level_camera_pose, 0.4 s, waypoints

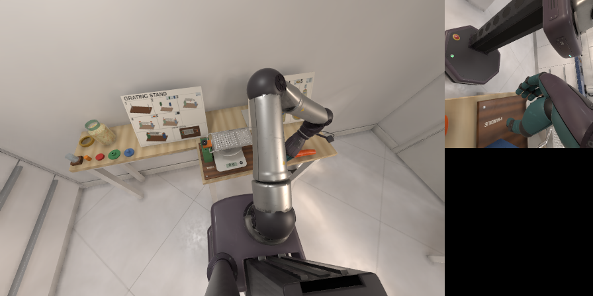R 301 654 380, -28 92 28, -47 12 -88, 51, tips 15 17 124, 21 82 125, 4 83 125, -12 84 122, -28 84 109. Base. Camera 777, 0 85 53, 100 0 0
R575663345472592528453512412051t500500500i500500500m500500500r500500500l500500500 B500500500

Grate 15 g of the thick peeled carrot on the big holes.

R599661346485598510481507402056t500495500i500501500l500502500
